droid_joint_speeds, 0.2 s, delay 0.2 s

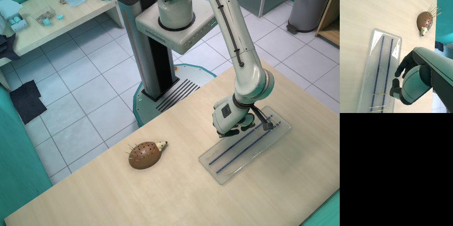R joints 26 39 85 -30 76 83, 600 -260 62, 18 44 -88, -57 -68 -46, 0, tips 24 52 155, 26 81 156, 9 61 105, -14 57 94, -30 55 84. Torso joints 521. Base. Camera 821 -728 954, -44 34 -83, 73 68 -11

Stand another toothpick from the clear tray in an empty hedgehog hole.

[-0.30, -0.11, 0.31, -0.43, -0.47, 0.37, 1.00, 0.000, 0.000, 0.000, 0.000, 0.000, 0.000, 0.000, 0.000, 0.000, 0.000, 0.000, 0.000, 0.000, 0.000, 0.000, 0.000, 0.000, 0.000, 0.00]
